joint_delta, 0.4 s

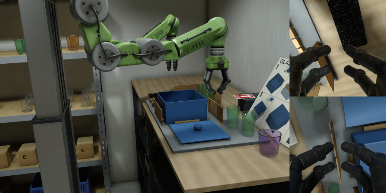R joints -14 12 66 31 126 140 -33, 577 -79 147, 0 -1 -100, -99 13 0, 11, tips 18 -14 147, 18 13 146, -18 13 146, -18 -13 146. L joints 26 2 69 48 105 165 -31, 498 398 171, 0 0 -100, 34 94 0, 22, tips 18 19 147, 18 -19 146, -18 -19 146, -18 19 147. Torso joints 814. Base. Camera 134 -1187 452, 12 96 -26, 99 -14 -5

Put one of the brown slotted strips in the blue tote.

R465551413505551433509501t500499500i500500500m500500500r500500500 L500498503499499501499501t500500500i500500500m500500500r500500500 B500500500
